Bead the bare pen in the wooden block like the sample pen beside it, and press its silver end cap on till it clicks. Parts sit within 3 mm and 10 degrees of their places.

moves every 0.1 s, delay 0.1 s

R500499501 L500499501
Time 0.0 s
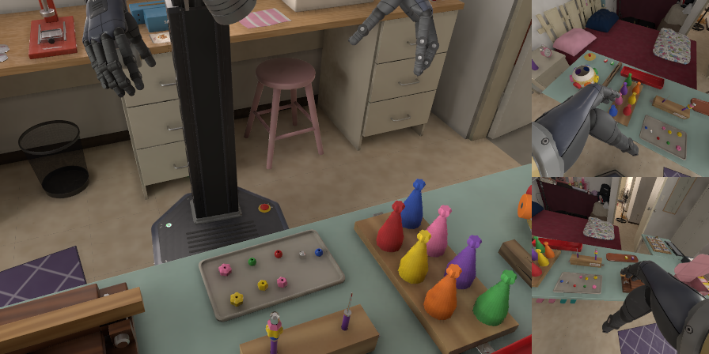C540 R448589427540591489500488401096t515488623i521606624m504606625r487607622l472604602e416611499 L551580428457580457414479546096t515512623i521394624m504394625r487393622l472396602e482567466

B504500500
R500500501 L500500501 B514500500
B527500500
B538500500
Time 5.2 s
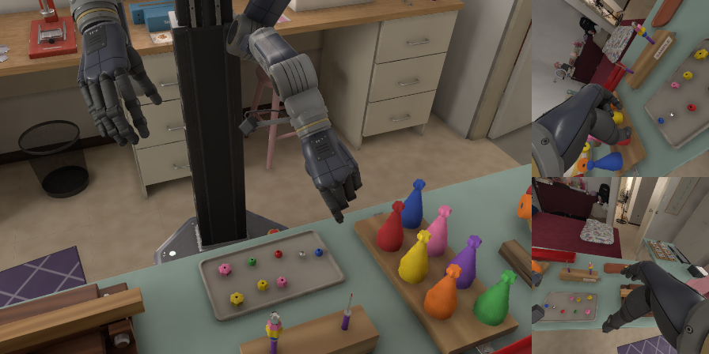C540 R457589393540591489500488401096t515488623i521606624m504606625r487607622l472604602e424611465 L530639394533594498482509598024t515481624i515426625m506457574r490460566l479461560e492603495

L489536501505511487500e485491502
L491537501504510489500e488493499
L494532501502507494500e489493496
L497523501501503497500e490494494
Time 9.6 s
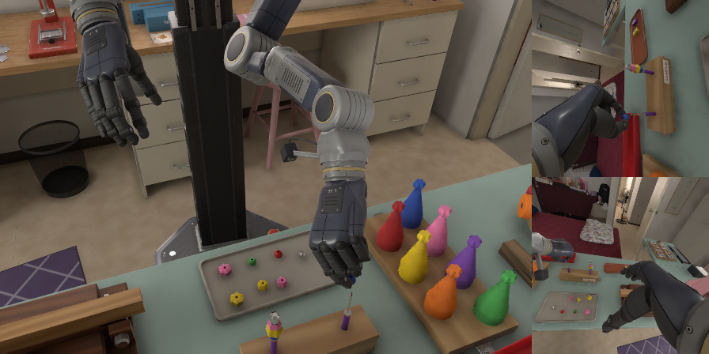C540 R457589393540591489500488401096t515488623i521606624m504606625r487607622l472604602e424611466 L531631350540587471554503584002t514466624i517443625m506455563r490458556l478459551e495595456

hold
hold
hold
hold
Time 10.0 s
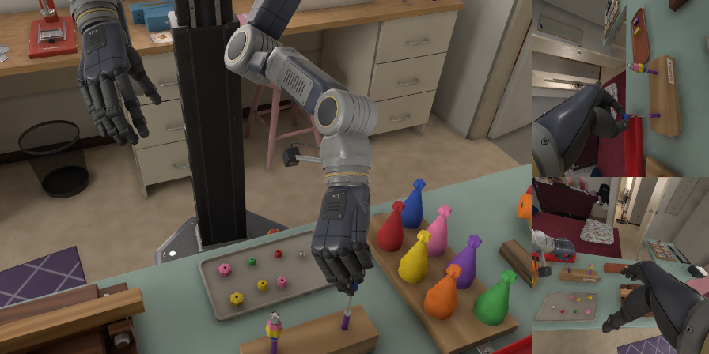C540 R457589393540591489500488401096t515488623i521606624m504606625r487607622l472604602e424611466 L531630348540586470555503584002t515466624i517443625m506455563r489457556l478458551e495593453

hold
L500500501
L500501501
hold
hold
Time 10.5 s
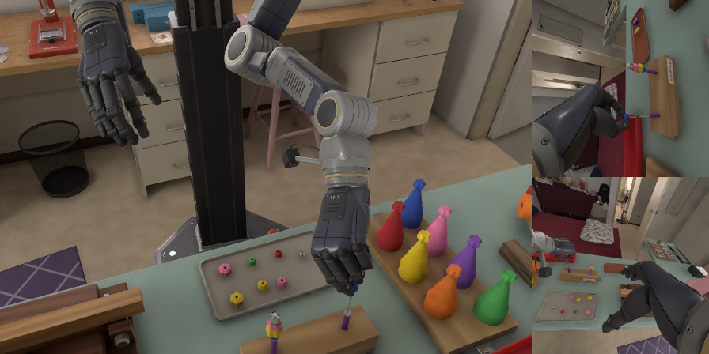C540 R457589393540591489500488401096t515488623i521606624m504606625r487607622l472604602e424611466 L531631348540586470554503584002t516466624i517443625m506455563r489457556l478458551e495593453

L500499501
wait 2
L500501501
L500502500
L500503501
L500505501
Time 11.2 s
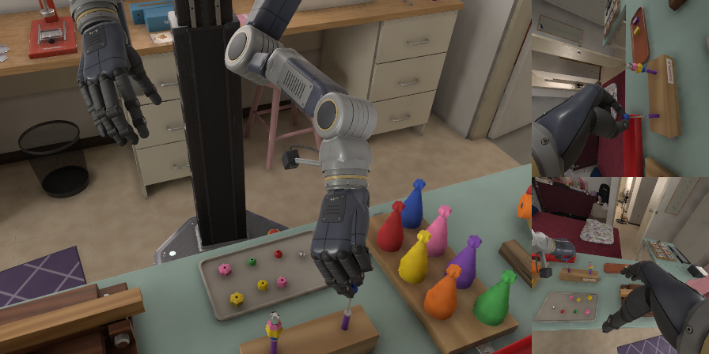C540 R457589393540591489500488401096t515488623i521606624m504606625r487607622l472604602e424611466 L531632348540586470554503584002t516466624i517443625m506455563r489457556l478458551e495593453

L500508501
L501510501
L501514501
L500517501
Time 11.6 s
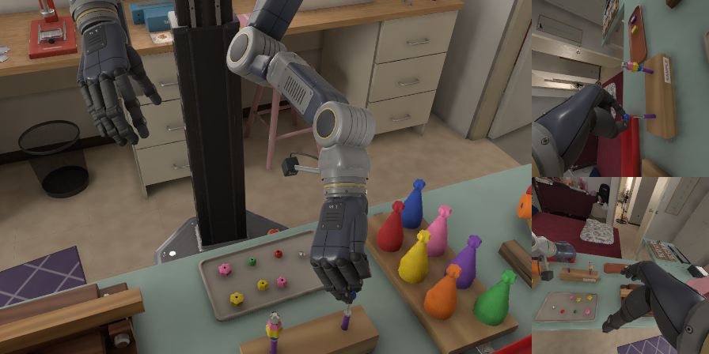C540 R457589393540591489500488401096t515488623i521606624m504606625r487607622l472604602e424611466 L531636348540586470554503584002t516466624i517443625m506455563r489457556l478458551e496594454

L500517501
L500514502
L500510502
L500505501
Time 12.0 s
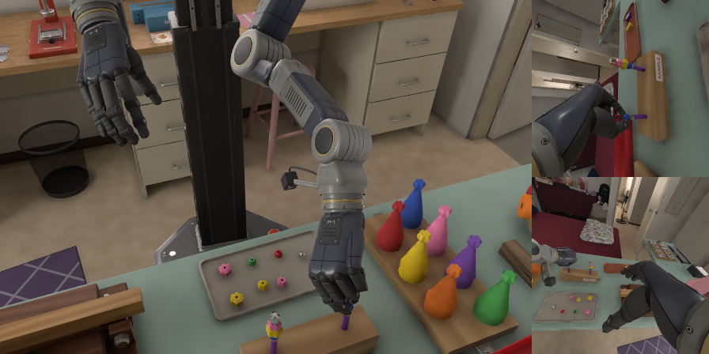C540 R457589393540591489500488401096t515488623i521606624m504606625r487607622l472604602e424611466 L531643348541586470554503584002t516466624i517443625m506455563r489457556l478458551e498596455

L500502501
hold
hold
hold
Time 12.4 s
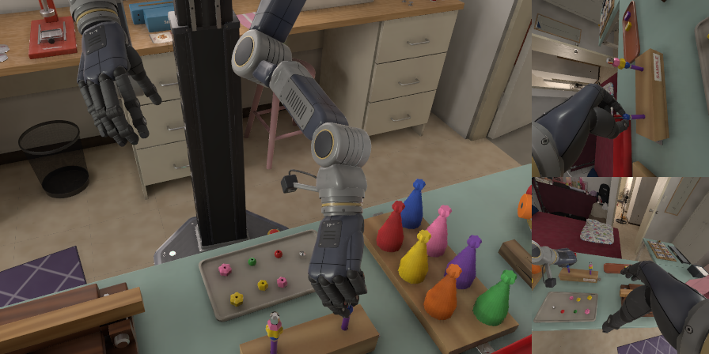C540 R457589393540591489500488401096t515488623i521606624m504606625r487607622l472604602e424611466 L531644348540586470554503584002t516466624i517443625m506455563r489457556l478458551e498596455

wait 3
L500498501
hold
L500499501
hold
Lt501494498i500505498
L500500501t501500500i500501500
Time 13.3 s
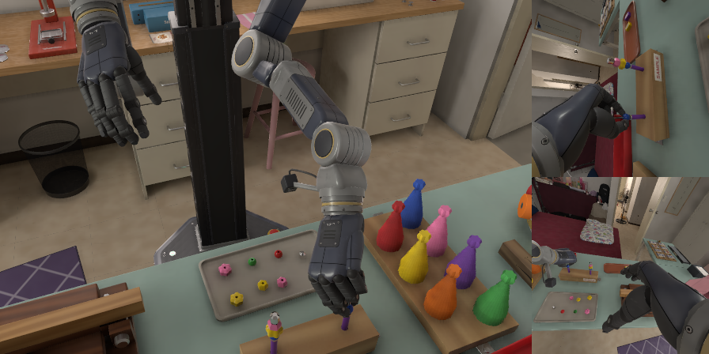C540 R457589393540591489500488401096t515488623i521606624m504606625r487607622l472604602e424611466 L531644348540586470554503584002t516466624i517443625m506455563r489457556l478458551e498596455

Lt500502500i500499500
Lt500503500i500497500
Lt500503500i500496500
L501497501t500507500i500492500m500500502r500501502l500501501
